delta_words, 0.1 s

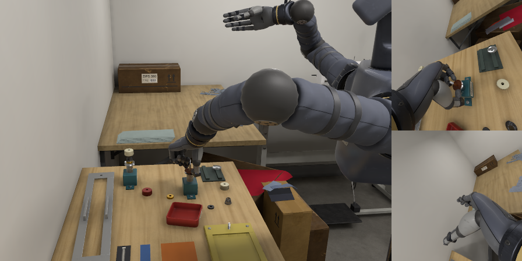R 118 84 1347, -96 17 -20, -20 4 98, 96, tips 15 -12 123, 21 106 124, 4 106 125, -13 107 122, -28 104 102. L -14 485 1021, -2 100 4, 52 4 -85, 15, tips 17 -26 106, 17 -67 108, 6 -43 74, -10 -40 66, -22 -39 59. Base. Camera 545, 0 33 94, 100 -1 0

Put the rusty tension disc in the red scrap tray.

R right 0 L right 0 close 2t500500500i500504500m500500500r500500500l500500500 B500500500
